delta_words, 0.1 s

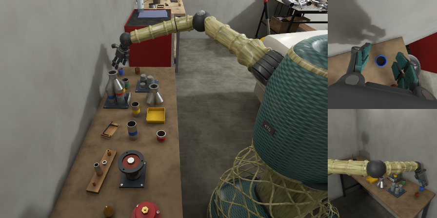R -335 646 1287, -40 88 27, 56 0 83, 67. Camera 735, 0 64 76, 100 0 0

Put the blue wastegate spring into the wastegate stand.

R down 6 away 1 tipaway 0
